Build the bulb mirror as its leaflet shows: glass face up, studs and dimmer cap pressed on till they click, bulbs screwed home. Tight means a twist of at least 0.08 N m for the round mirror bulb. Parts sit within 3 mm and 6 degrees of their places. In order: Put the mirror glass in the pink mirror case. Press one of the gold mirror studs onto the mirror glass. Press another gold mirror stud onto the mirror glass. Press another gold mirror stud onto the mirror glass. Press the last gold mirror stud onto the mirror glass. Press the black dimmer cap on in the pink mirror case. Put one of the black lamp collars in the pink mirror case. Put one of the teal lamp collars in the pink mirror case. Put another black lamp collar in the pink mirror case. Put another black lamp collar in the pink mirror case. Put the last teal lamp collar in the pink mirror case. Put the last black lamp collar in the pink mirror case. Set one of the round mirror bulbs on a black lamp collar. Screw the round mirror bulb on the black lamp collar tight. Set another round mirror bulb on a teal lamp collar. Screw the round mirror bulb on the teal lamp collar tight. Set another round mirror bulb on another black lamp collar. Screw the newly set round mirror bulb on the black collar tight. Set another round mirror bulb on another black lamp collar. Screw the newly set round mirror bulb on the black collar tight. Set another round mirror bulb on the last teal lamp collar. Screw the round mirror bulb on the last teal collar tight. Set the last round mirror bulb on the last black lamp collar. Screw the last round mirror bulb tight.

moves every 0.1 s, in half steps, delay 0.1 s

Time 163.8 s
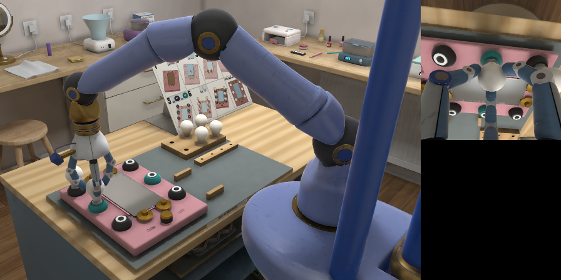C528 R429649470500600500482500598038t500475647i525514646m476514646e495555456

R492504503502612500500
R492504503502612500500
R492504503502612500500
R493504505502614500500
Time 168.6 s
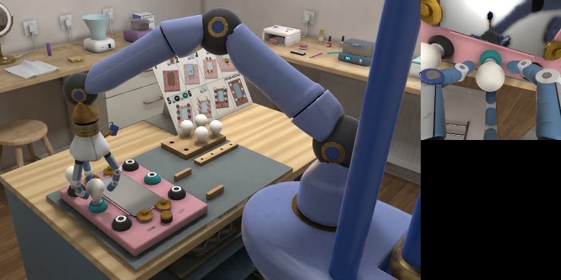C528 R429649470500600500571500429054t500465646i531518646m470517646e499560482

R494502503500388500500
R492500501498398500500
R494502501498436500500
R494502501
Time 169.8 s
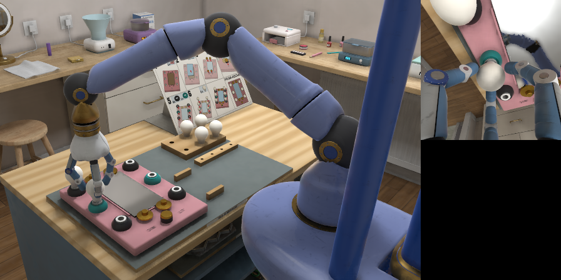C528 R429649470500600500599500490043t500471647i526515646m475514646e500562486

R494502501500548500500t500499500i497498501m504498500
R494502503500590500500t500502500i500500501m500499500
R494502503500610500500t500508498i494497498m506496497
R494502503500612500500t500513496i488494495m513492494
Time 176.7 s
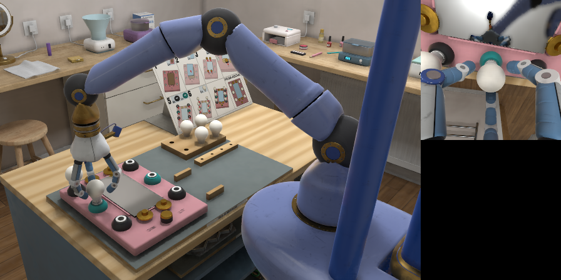C528 R429650471500600500563500422054t500465647i530518646m470517647e499560482

R494502501498388500500
R494502501498396500500
R494502503498436500500
hold
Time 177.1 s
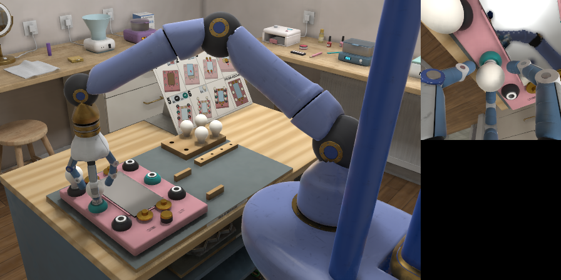C528 R429650471500600500599500489054t500465647i530518646m470517647e500563487

R494502501500498500500
R494502501
Rt500503500i498499500m503499500
R494500503500504500500t500505500i496498500m505497500
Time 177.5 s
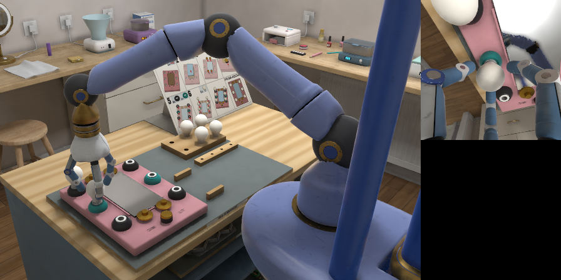C528 R429650471500600500600500493054t500465647i530518646m470517647e500563487

R494502501500506500500t500505500
R494502501t500505500i496498500m505497500
R494502501498502500500t500505500i496497500m505497500
Rt500501500m501500500
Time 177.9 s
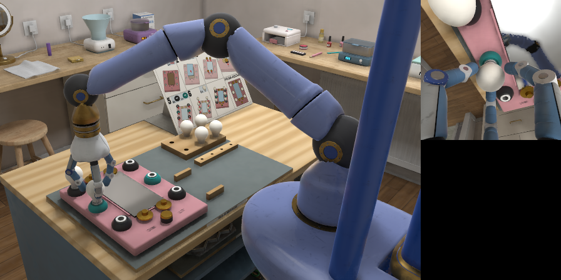C528 R429650471500600500599500490043t500471647i526516646m475515647e500563486

R494502501500508500500i496497500
R494502501500548500500t500504498i498499499m505497498
R494502501500592500500t500509497i492496497m511493496
R494502501500610500500t500514495i486493494m516489493
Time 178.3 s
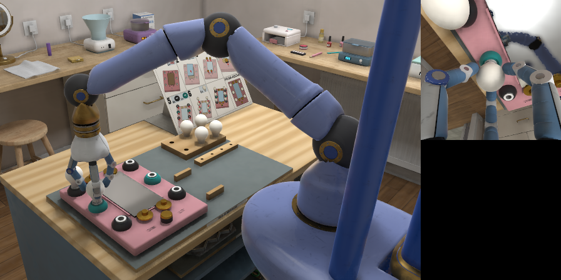C528 R429650471500600500597500474041t500471647i525514647m475515647e500562485

R494502501500612500500t500515495i484491493m518488492
R494502503502614498500
R494502503502614498500
R494502503500614500500m517489492
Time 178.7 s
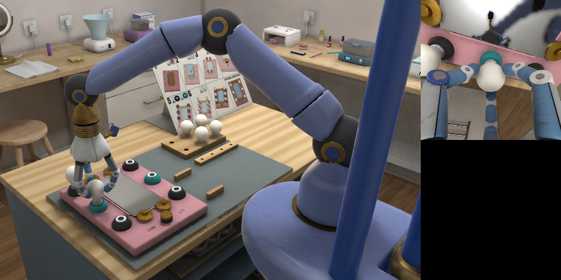C528 R429650470500600500544500410038t500473646i523514646m477514647e499559480

R496502503500614500500
R496502501502612500500
R494502501502612498500
R494502501500614498500
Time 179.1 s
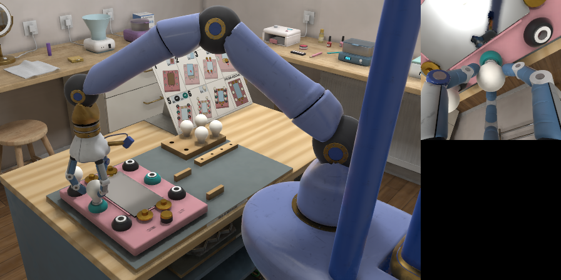C528 R429650471500600500460500408038t500473646i523514646m477514647e498556473

R496502503500614500500
R496502503502612500500
R494502501502612500500m516488492
R494502501500614500500
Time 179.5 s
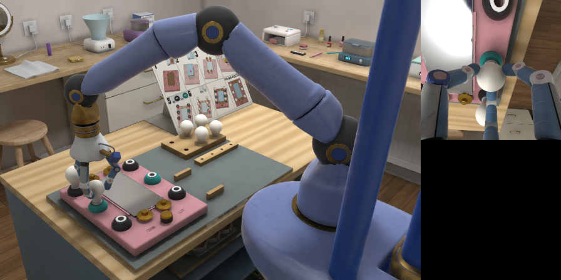C528 R429650471500600500404500471038t500473646i523514646m477515647e497555467

R496502503500614500500
R496502503500614500500
R494502501502614500500
R494502501502612498500
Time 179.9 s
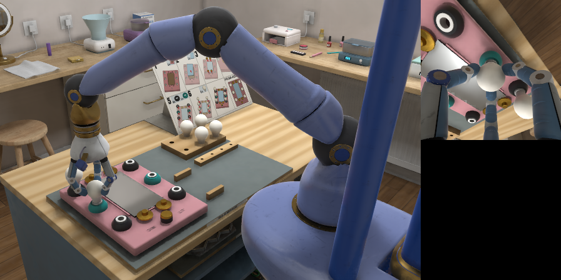C528 R429651470500600500416500555038t500473646i523514646m477514647e496555461

R494502501500612500500
R494502503502614500500
R496502503502614500500
R494502501502612500500
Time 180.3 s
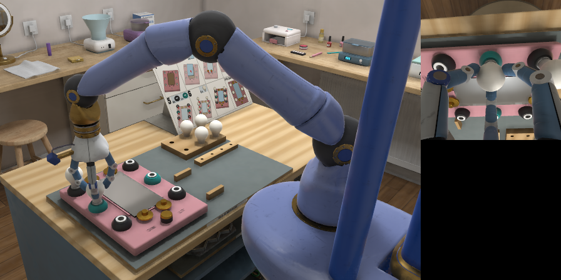C528 R429651470500600500499500600038t500473647i523514646m477514647e494556454

R494502501502612500500
R494502501502614500500
R494502501502612500500
R494502503502598500500
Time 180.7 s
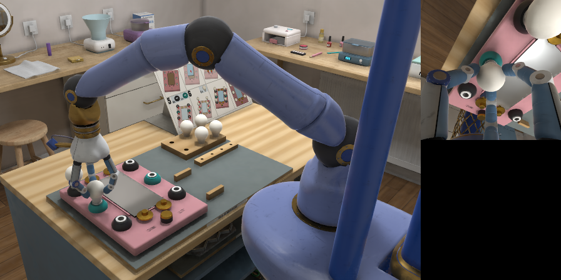C528 R429651470500600500575500566038t500473646i523514646m477514647e493557448

R494502503500584500500m516487492
R494502503500576500500t500511496i487493495m513488494
R494500503502576500500t500509497i489495496m510489495
R494500503502578500500t500511496i487494495m511488494
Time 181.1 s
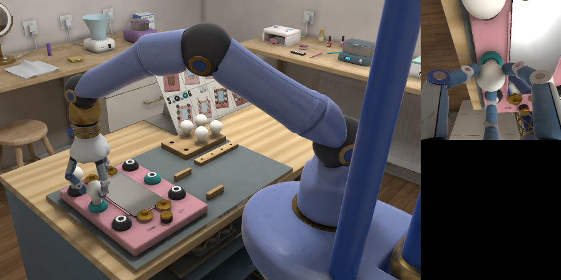C528 R429651470500600499599500515038t500473647i524513646m478515647e492558445

R494502503502572500500t500512495i483496493m512486493
R494504503502544500500t500513495i481498492m512484492
R496504503500492500500i482499493m511482492
R496504503i481501494m511481493
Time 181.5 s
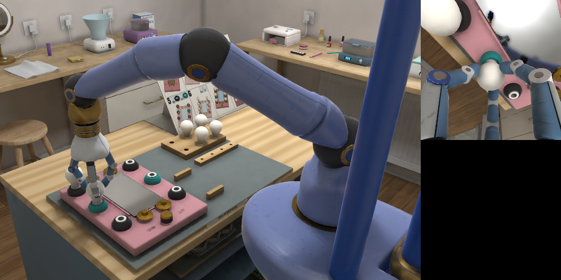C528 R429650470500600500595500468036t500474646i524509645m480517646e492560441

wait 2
Ri485499495m513482492
Rt500510496i489497496m513488494
R494504501t500504499i495500499m504494498
R494502501t500499500i501500500m499500500
Rt500499500i501501500m499500500
Rt500499500i501501500m498501500
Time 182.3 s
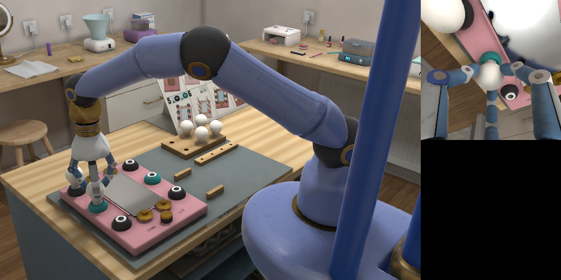C528 R429650470500600500597500476040t500471647i524511645m476516647e492559442

Rt500498500i501502500m498501500
R494500501t500495500i504503500m495502500
R494484501t500490500i509507501m492503500
R497464505500498498500t500493500i508506501
R508458523500480498500
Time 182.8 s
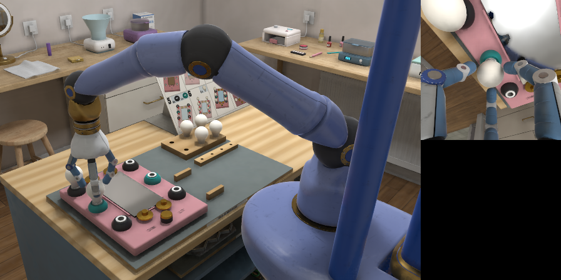C528 R429646470500600500597500477056t500463647i530517646m469519647e493557442

R522462545500456500500
R537474565500432500500
R547488579500412498500
R548498581500402498500
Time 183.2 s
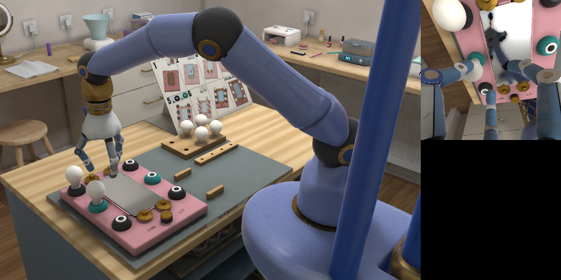C528 R436640481500600500599500516059t500463647i532518646m467519647e497552448

R545500580500400498500
R544500574500398500500
R542500570498398500500
R540502569500400500500
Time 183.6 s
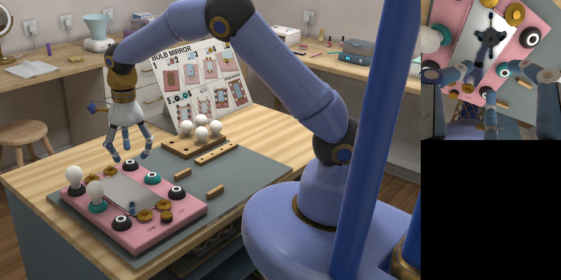C528 R447640497500600500559500580059t500463647i532518646m467519647e503546460

R539502567500400498500
R537500565500400498500
R537502565498400500500
R537502565498398500500
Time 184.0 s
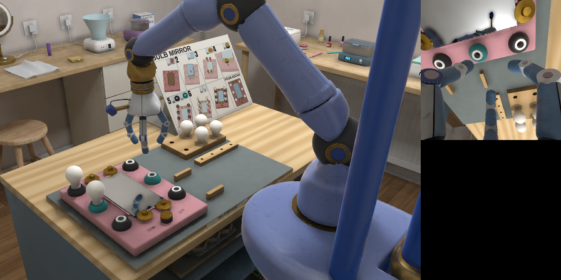C528 R458640513500600500478500597059t500463647i532518646m467519647e510544474

R537502565500398500500
R537500563500400500500
R537500565500400500500
R537502565498400500500
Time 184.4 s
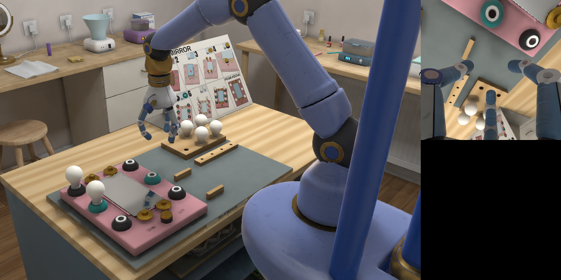C528 R467639527500600500416500554059t500463647i532518646m467519647e517543484

R537502567498400498500
R538502569500400500500
R540504569500398500500
R542504572500398500500
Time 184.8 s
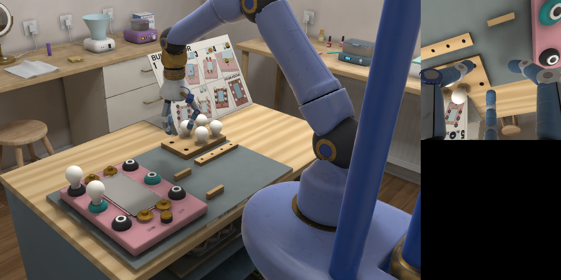C528 R477640541500600500402500480059t500463647i532518646m467519647e523546494

R545508576498400500500
R545516578498404500500
R543522578500408502500e553486516
R535532565500422502500
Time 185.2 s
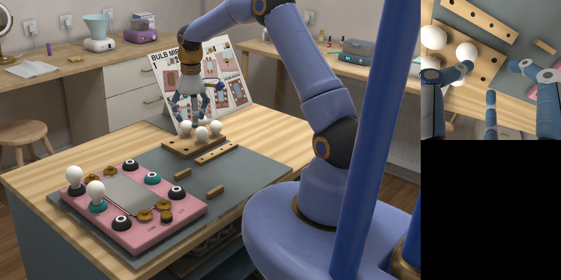C528 R487643557500600499441500419059t500463647i532518646m467519647e530551505

R526540548500440500500
R515540530502460500500
R503536516500476500500
R497522509500490500500
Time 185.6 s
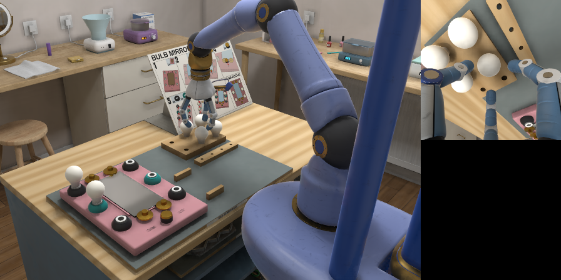C528 R492650563501600499471500404059t500463647i532518646m467519647e532557511

hold
R497502505
hold
hold
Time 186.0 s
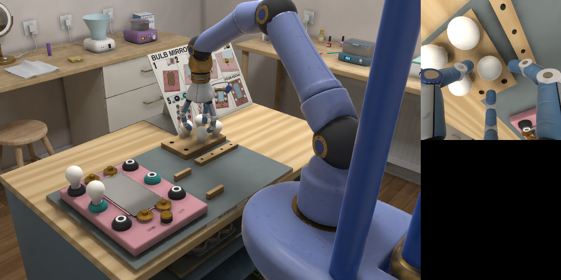C528 R492651563501600500472500404059t500463647i532518646m467519647e532557511

hold
R497502507
R497502509
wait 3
R495520507t500505500i496498500m505497500
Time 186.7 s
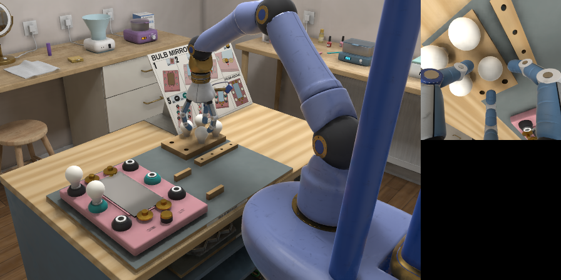C528 R492651564501600500472500404059t500463647i532518646m467519647e533557511

R495538507
R495534507t500505500i496498500
R497520505t500505500i496498500m505497500
Rt500505500i496498500m505497500
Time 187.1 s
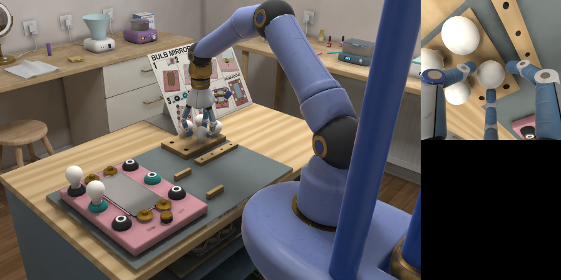C528 R492657564501600500472500404049t500468647i529516646m472517647e532560513

Rt500505500i496498500m505497500
R495502507t500505500i496498500m505497500
Rt500500499i496498500m501499500
Rt500502499i498499499m503498498
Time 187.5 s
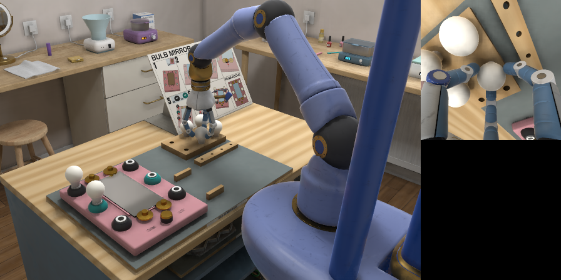C528 R492657564501600500472500404041t500472647i525515647m476515647e532560513

Rt500506498i494496498m508495497
R497494507t500510497i490494496m512493495
R497484507i489494496m512493495
R495474505
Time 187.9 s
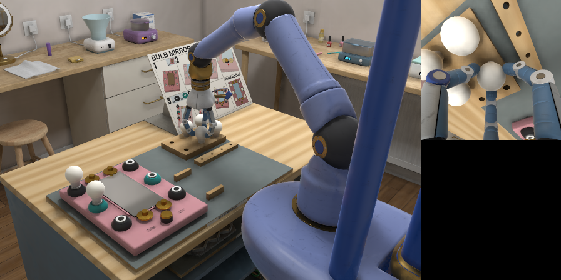C528 R492656564501600500472500404039t500473646i525514646m477514647e532559513

R495468505500498500500
R494458499500494500500
R488450488500490502500
R477456459498480500500
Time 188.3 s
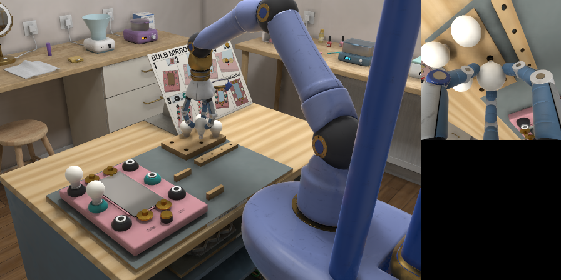C528 R491646562500600501476501403038t500473646i524514646m477514646e534554509

R467468432498470500500
R460480417500464500500
R459490411500460500500
R457496410498456500500
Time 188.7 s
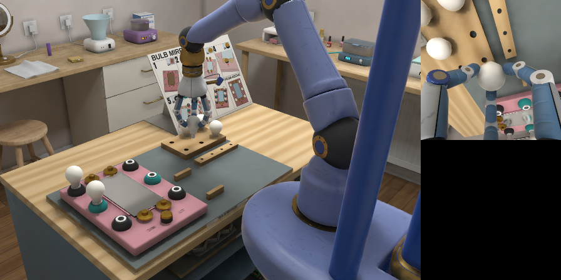C528 R485641547500600501498501400038t500473646i524514646m477514646e534547503

R459500411498452498500
R459500411498450498500
R457500412498450500500
R457502412498450500500m510493496
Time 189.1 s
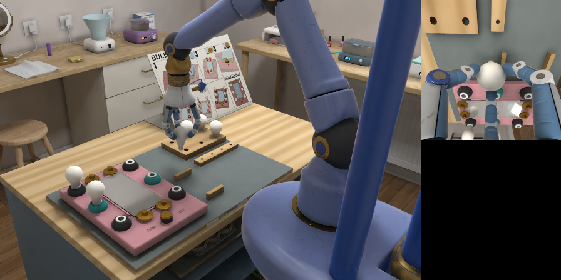C528 R477641526500600501534501406038t500473646i524514646m477514646e533541495

R459502413498450500500
R459502413498450500500
R459500413498448500500
R458500414498448500500
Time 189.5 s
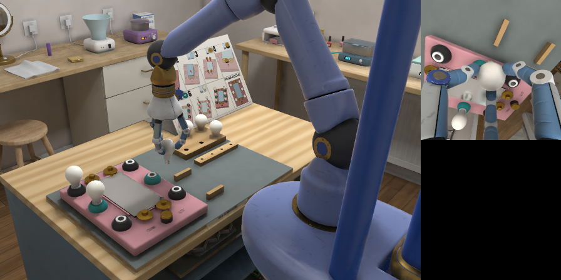C528 R468641506500600501567501426038t500473646i524514646m477514646e530539490

R457500412498450500500
R457502410498450500500
R457502408498452500500
R457500408498454500500
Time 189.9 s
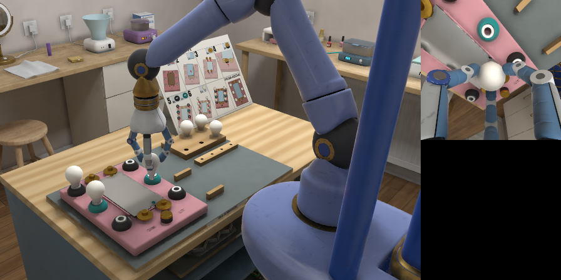C528 R460641486500600501590500457038t500473646i524514646m477514646e525539486

R459502409498456500500
R459504413498460500500
R460506417498466500500
R466508429498472500500
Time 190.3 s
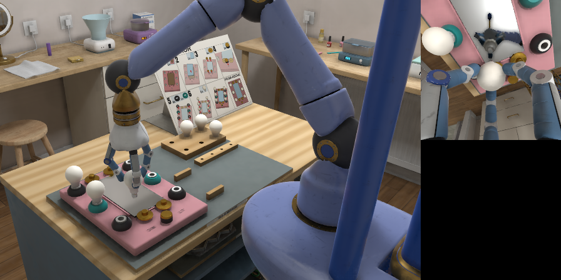C528 R451642463501600501600500491038t500473646i524514646m477514646e516543481

R472510442498478500500
R479514461498486500500
R486518478498492500500
R490512491
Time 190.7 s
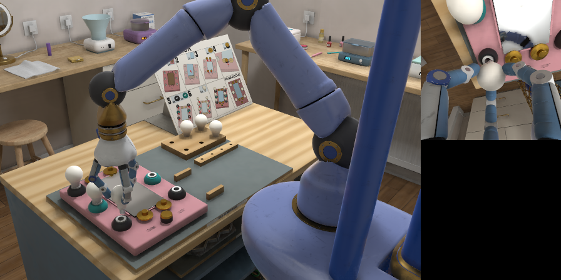C528 R447644454501600500600499503038t500473646i524514646m477514646e511546479

hold
R496502501500500502500
hold
hold
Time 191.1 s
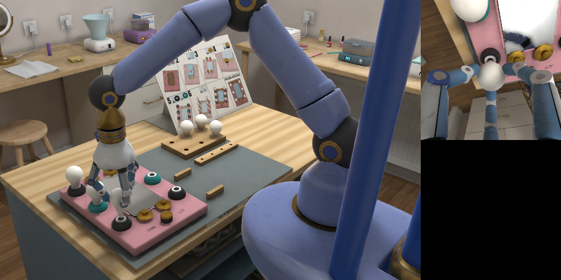C528 R447645453500600501600500504038t500473646i524514646m477514646e511546479

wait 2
Ri490493495m510493496
R494500499
hold
Rt500506498i494496498m506495498
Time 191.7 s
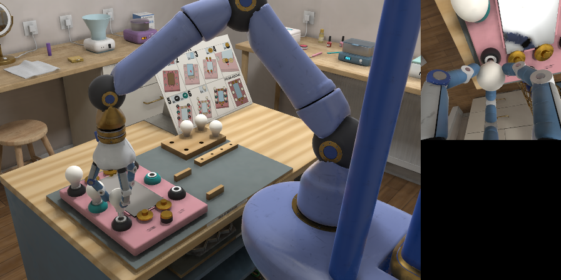C528 R447645453500600500600500504038t500473646i524513646m477513646e510546479

R496502501
hold
R496504501
R496508499
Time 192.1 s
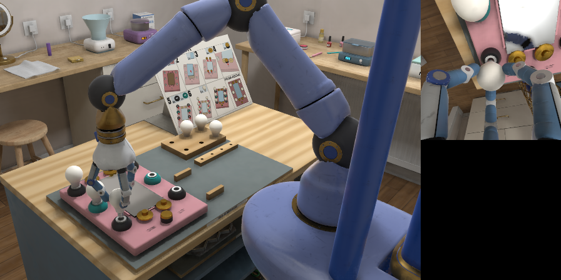C528 R447645453500600500600500503039t500473646i524514646m476513647e510546479

R496510499
R496512501
R496512501
R496510501
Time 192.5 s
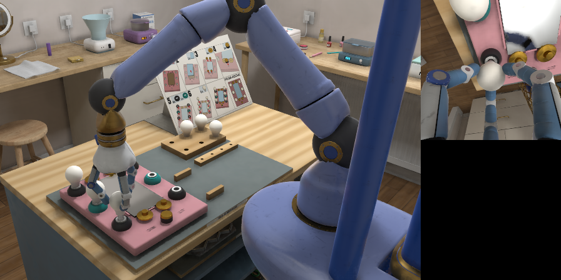C528 R447647453500600500600500503039t500473646i524514646m476513647e509547479

R496510501
R496510501
R494508501
R498504502t500507498i492495497m508495497
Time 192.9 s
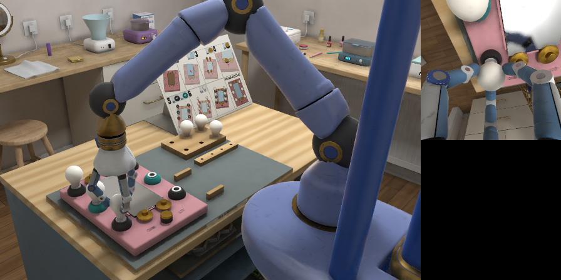C528 R447649453500600500600500503039t500473646i524514646m477513647e509547479

Rt500508497i491494496m509494496
R496504501
hold
Rt500509497m509495497
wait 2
R496504501500530498500i490494496m510494496
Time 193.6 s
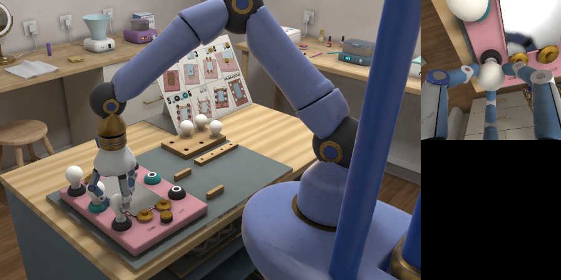C528 R447649453500600500600500503038t500473646i524513646m477513646e509547479

R496504501500576498500
R496504501500604500500
R496504501500614500500
R496504501500614500500
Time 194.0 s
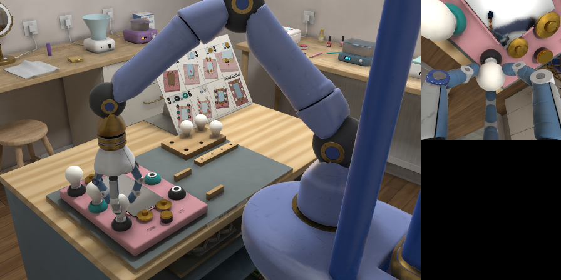C528 R447649453500600500585500447038t500472646i524513646m477513646e509546475

R496504501500614498500
R496504501500614498500
R498504500502612498500
R498504500502612500500
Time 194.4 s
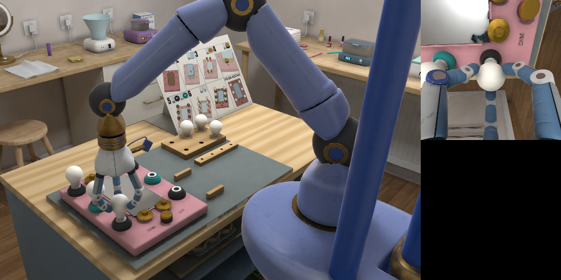C528 R447649453500600500515500401038t500472646i524513646m477513646e509543468

R498504500500612500500
R498504500500612498500
R498504500500612498500
R498504498502612500500
